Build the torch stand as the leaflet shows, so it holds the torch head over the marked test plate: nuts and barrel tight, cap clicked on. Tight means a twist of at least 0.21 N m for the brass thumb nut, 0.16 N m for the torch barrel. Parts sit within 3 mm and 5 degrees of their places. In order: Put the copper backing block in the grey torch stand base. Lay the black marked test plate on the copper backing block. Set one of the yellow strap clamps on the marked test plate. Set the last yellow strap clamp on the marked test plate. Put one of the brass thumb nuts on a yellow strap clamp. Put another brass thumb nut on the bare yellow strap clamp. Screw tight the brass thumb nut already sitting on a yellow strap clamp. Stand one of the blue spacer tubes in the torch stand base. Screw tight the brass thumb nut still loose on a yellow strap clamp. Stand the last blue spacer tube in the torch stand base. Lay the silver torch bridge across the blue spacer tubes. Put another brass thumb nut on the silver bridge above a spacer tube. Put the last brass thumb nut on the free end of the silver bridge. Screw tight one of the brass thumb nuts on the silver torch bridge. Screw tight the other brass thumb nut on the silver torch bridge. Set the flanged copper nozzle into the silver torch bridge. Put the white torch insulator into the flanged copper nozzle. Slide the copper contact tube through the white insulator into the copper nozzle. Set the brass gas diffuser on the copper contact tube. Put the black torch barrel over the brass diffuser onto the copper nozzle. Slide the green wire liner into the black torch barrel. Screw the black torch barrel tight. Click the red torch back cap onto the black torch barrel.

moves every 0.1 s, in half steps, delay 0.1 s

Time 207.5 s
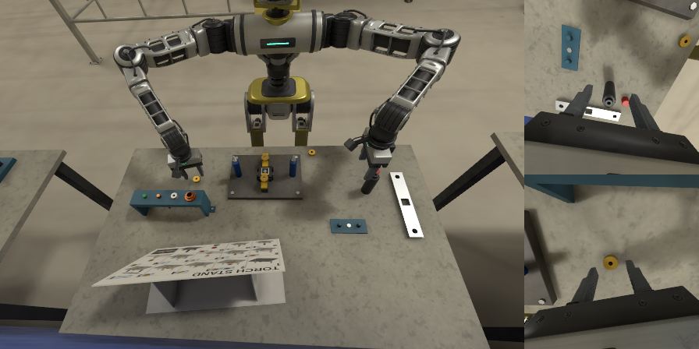C557 R424692378500600500402500478050e391605433 L574662359500600500503500600066e619600415

L594524469499398499500
L594522469499398499500e507504507
L594522469500400500500
L592532469500402500500
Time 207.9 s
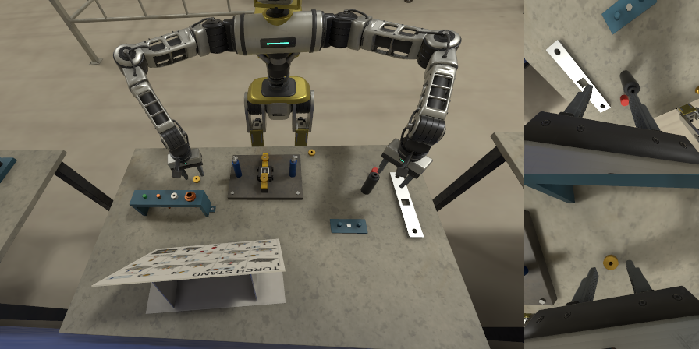C557 R424692378500600500402500478050e391604433 L597667351500600500426500567066e622602418

L589550472501406499500
L572568476500424497500
L546590484499450499500
L521590492499476499500
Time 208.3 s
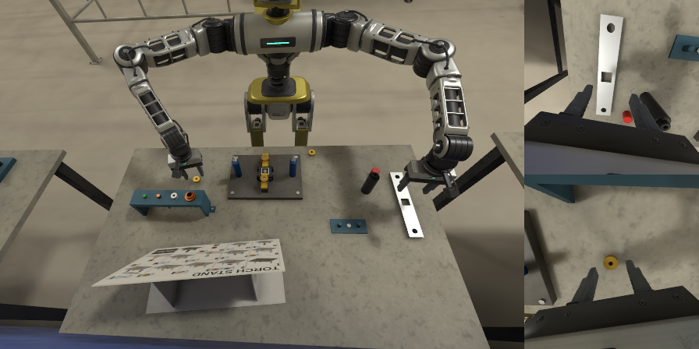C557 R424692378500600500402500478050e391604433 L614679346500600501401500511066e620607416

L505568497499492499500
L499538499
L497516500
hold
